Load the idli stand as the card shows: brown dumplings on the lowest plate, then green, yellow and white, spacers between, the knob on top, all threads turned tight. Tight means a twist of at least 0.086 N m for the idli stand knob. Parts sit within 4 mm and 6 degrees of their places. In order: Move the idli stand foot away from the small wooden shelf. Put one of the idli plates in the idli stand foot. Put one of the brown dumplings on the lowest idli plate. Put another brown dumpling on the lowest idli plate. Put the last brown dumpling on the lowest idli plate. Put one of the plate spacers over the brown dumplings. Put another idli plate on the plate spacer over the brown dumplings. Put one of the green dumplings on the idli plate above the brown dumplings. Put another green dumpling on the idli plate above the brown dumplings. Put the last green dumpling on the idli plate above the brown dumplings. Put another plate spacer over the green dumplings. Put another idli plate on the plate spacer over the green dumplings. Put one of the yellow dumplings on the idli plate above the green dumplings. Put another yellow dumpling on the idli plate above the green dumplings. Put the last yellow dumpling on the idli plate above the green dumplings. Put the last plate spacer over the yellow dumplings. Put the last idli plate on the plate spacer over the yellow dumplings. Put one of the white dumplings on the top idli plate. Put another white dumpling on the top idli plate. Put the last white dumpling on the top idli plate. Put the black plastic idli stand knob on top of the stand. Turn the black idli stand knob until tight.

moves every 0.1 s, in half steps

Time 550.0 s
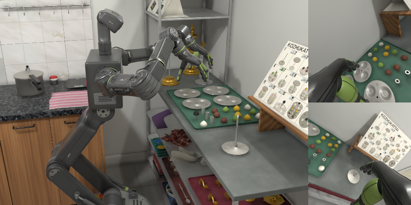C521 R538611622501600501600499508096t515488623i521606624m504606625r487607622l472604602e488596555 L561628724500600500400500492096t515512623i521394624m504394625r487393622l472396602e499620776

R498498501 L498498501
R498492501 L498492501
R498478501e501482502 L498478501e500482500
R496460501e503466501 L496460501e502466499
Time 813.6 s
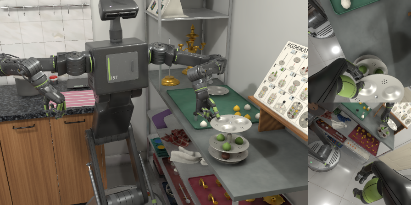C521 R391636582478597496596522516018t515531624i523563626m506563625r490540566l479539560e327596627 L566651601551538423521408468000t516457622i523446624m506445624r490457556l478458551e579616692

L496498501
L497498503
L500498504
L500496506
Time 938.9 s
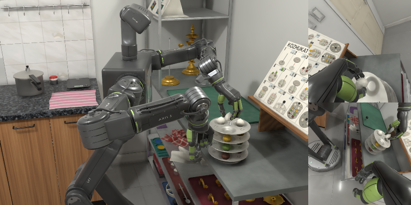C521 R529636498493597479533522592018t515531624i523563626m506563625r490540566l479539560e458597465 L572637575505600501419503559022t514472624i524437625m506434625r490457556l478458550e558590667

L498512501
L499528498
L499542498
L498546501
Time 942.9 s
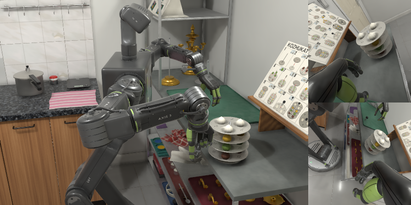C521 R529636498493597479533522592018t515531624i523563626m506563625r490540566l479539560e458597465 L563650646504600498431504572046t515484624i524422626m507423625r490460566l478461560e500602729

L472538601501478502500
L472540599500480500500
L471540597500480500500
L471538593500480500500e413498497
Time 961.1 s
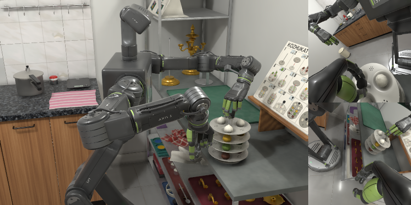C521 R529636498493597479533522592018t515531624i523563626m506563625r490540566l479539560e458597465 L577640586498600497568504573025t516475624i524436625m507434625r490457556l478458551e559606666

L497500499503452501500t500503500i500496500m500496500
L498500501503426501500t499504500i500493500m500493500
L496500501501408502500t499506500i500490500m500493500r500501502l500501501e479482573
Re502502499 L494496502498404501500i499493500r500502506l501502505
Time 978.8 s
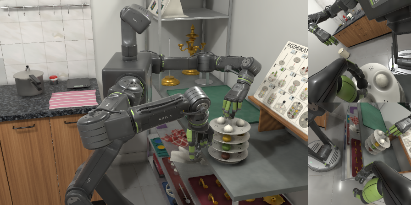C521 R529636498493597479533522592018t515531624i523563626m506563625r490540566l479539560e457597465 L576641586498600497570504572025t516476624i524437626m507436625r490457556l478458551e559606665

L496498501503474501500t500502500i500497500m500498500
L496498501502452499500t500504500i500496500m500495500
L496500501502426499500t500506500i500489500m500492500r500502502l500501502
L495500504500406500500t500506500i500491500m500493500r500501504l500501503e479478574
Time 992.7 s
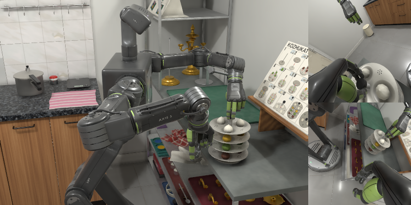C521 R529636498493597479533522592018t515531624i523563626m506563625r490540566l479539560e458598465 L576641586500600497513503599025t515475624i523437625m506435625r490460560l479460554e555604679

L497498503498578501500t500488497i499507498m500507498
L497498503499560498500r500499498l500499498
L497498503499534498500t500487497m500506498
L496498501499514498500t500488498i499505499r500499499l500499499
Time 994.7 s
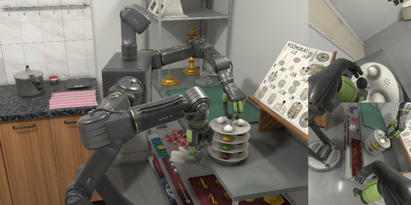C521 R529637498493597479533522592018t515531624i523563626m506563625r490540566l479539560e458597465 L577642586501600498449503586040t515480624i524426625m506426625r490459564l479461559e552590684

L497498499500414500500
L498496501500408500500r500501501
L501496502500404500500e518472420
L501498502502398499500r500501501
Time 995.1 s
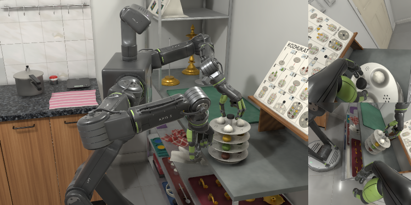C521 R529636498493597479533522592018t515531624i523563626m506563625r490540566l479539560e458597465 L577641586502600498410503545040t515480624i524426625m506426625r490459565l478461559e555584673

L501498502502396499500
L499498503502396499500e511492395
L497498503503396501500e503488396
L497498503503396501500e488462397
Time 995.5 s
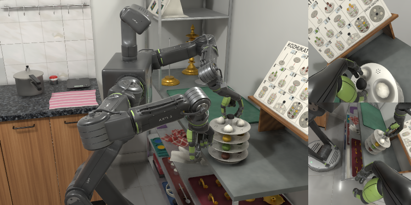C521 R529637498493597479533522592018t515531624i523563626m506563625r490540566l479539560e458597465 L577642586503600500408503462040t515480624i524426625m506426625r490460566l478461559e557582652

L497496503503394501500e481460402
L499496503501400502500t500495500i500504500m500505500e493508421
L499498503501420502500
L498500505501442502500m500505500
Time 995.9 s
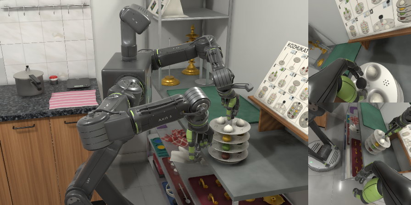C521 R529637498493597479533522592018t515531624i523563626m506563625r490540566l479539560e458597465 L577641586501600502449502414035t515478624i524428625m506428625r490460566l478461559e555581637

L498498505500468500500t500496500i500504500m500505500
L497498503500486500500m500505500
Lt500501500i500504500m500505500
Li500504501m501500500
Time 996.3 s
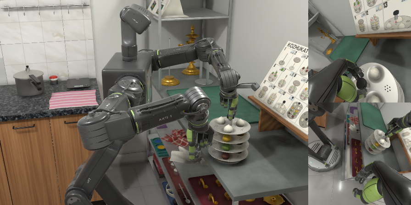C521 R529636498493597479533522592018t515531624i523563626m506563625r490540566l479539560e458597465 L577641586501600502469502405028t515476624i524433625m506433626r490460566l478461559e555582635

L498498501500500500500
Li500505500m500500499
Lt500499500i500502499m500502499
Lt501486497i499508497m499508497r500500499l501500499
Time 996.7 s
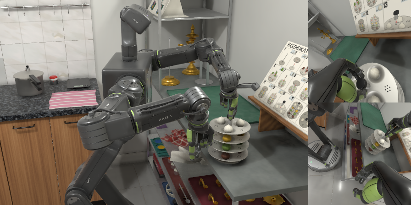C521 R529636498493597479533522592018t515531624i523563626m506563625r490540566l479539560e458597465 L577641586501600503469503405027t515477624i524436626m506433625r490460566l478461559e555582634

L496498501500504500500t502473492i498513495m499514495r500500497l501500497
L496498501500518500500t503467488i497517494m499517493
L496498501499534498500r500500497
L497498503499554498500i497517494m500517493r500500497l501499497
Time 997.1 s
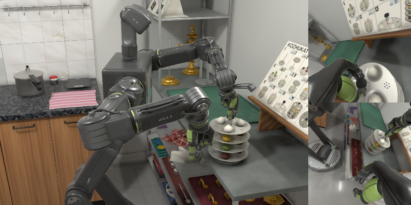C521 R529637498493597479533522592018t515531624i523563626m506563625r490540566l479539560e458597465 L577641586502600502452503412022t515473624i524437625m506434625r490460562l479461556e556581636

L497498503498568501500e494460534
L497498503498574501500r500500497e489450539
L499498503500576500500r500499497l500500498
L496498501500574500500
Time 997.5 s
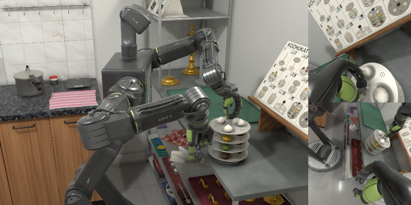C521 R529636498493598479533522592018t515531624i523563626m506563625r490540566l479539560e458597465 L577641586502600502413503450022t516473624i525438625m507435625r490459559l479460553e554574646

L498498501500574500500
L498498501497576499500r500499498l500499499
L497498503497572499500
L497498503500558500500
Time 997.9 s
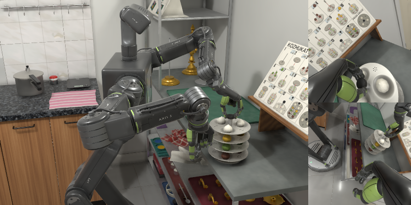C521 R529636498493597479533522592018t515531624i523563626m506563625r490540566l479539560e458597465 L577641586503600500400503501022t516473624i525438625m507435625r490458557l478459552e554574660

L498498501500542500500t502468487r500499499l500499499
hold
L498498501497506499500
hold
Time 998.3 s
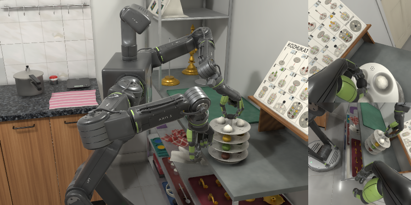C521 R529636498493597479533522592018t515531624i523563626m506563625r490540566l479539560e458597465 L577641586503600499401503514022t517473624i525438625m507435625r490458556l478459551e554575665

L498498501500500500500
hold
hold
L498500501500504500500
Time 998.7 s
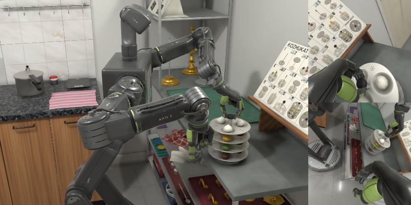C521 R529636498493597479533522592018t515531624i523563626m506563625r490540566l479539560e458597465 L577641586503600500401503515022t517473624i525438625m507435625r490458556l478459551e554575665

L498502501500516500500
L498502501498528501500t500468487r499499499
L499504503498534501500
L499504503500536500500
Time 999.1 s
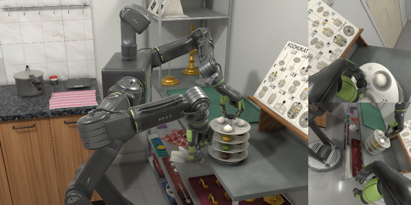C521 R529636498493597479533522592018t515531624i523563626m506563625r490540566l479539560e458597465 L577641586502600499406503534022t517474624i524438625m507436625r490457556l478458551e554577670

L498504501500536500500
L498506501498536501500
L499506503498536501500
L499504503500536500500
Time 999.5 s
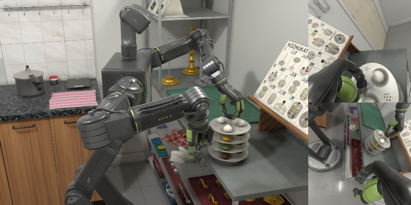C521 R529636498493597479533522592018t515531624i523563626m506563625r490540566l479539560e458597465 L577641586502600498418503558022t517474624i524438625m507436625r489457556l478458551e553580677

L499504503500536500500
L499506503498532501500
L499504503498520501500t498467488i497515495m499514494
hold
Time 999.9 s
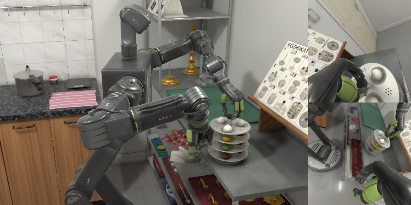C521 R529636498493597479533522592018t515531624i523563626m506563625r490540566l479539560e458597465 L577641586502600497430503571022t519474624i524438625m506437625r489457556l478458551e552582681

L498506501500502500500t496468487i497516494
hold
L499504503500504500500
L498506501500520500500t495468487
L498506501502534499500
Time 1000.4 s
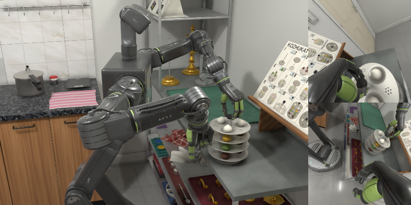C521 R529636498493597479533522592018t515531624i523563626m506563625r490540566l479539560e458597465 L577642586502600497434503575022t518474624i524438625m506437625r489457556l478458551e551582682

L497504503501540502500
L497506503501540502500
L497506503500540500500t494468487
L497506503500540500500
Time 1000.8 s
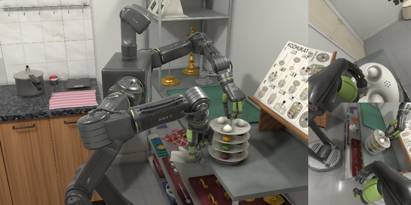C521 R529636498493597479533522592018t515531624i523563626m506563625r490540566l479539560e458597465 L577642586502600498458503591022t518474624i524438625m506437625r489457556l478458551e551585684

L497506503498540501500
L497506503500536500500
L499506503501522502500
L498506501501510502500t492468487
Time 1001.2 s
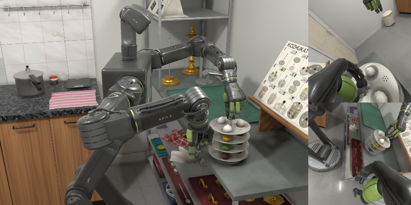C521 R529636498493597479533522592018t515531624i523563626m506563625r490540566l479539560e458597465 L577642586501600497478503598022t518474624i524438625m506437625r489457556l478458551e552590684

hold
hold
L499498503500500500500
hold
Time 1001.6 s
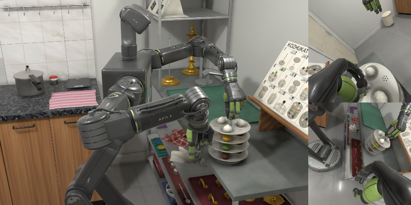C521 R529637498493597479533522592018t515531624i523563626m506563625r490540566l479539560e458597465 L577641586501600497479503598022t518474624i524438625m505437625r489457556l478458551e552590684

Lt490468487
hold
hold
L497498503500500500500
hold
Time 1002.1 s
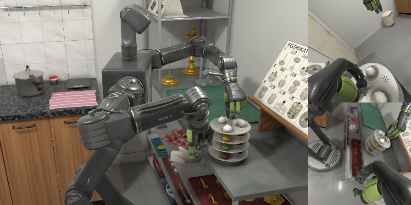C521 R529636498493597479533522592018t515531624i523563626m506563625r490540566l479539560e458597465 L577641586501600497479503598022t517474624i524438625m505437625r489457556l478458551e552590684

Lt490468487i498515495
hold
Lt493477492i499511496m500510496
Lt497493499i499503499m500503499
Lt500502500i499499500m500499500
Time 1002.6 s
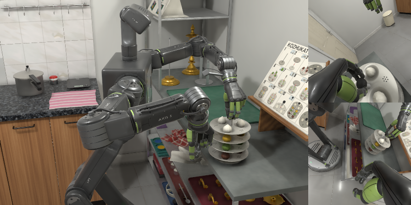C521 R529636498493597479533522592018t515531624i523563626m506563625r490540566l479539560e458597465 L577641586501600497478503598023t517474624i524437625m505436625r489457556l478458551e552589684

Lt500503500i499496500m500497500
Lt499505500i500494500m500495500r500500501
Lt498508500i500489500m501491500r500501502l500501501
Lt498505500i500492500r500502506l501502505
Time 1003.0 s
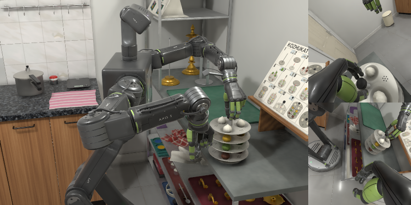C521 R529636498493597479533522592018t515531624i523563626m506563625r490540566l479539560e458597465 L577641586501600497479503598038t517481624i524428625m506428625r490458557l478459552e552590684

Lt498502500m501496500r500501504l500501504
Lt499499500r501503504l500501503
Lr501502504l501502503
Lt500499500l501501503
